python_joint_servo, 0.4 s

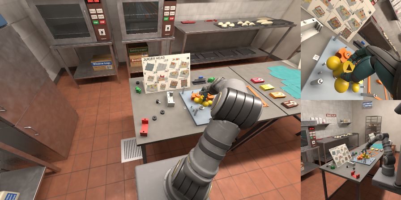R joints 48 24 7 98 22 25 -41, 474 -307 164, -1 -3 -100, 95 -32 -1, 32, tips 13 16 104, 18 60 105, 3 62 106. Torso joints 590. Base. Head -12 47. Camera 18 142 712, 67 -14 -73, -20 -98 0
arm.servo_j([0.835, 0.422, 0.128, 1.704, 0.390, 0.443, -0.721])
arm.gripper.move(0.032)
arm.move_thumb(0.013, 0.016, 0.104)
arm.move_index(0.018, 0.060, 0.105)
arm.move_middle(0.003, 0.062, 0.106)
torso.move(0.590)
base.move(0.000, 0.000, 0.000)
head.move(-0.202, 0.819)

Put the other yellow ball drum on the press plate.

arm.servo_j([0.640, 0.546, -0.099, 1.557, 0.263, 0.394, -0.368])
arm.gripper.move(0.017)
arm.move_thumb(0.014, 0.030, 0.102)
arm.move_index(0.018, 0.052, 0.103)
arm.move_middle(0.003, 0.056, 0.104)
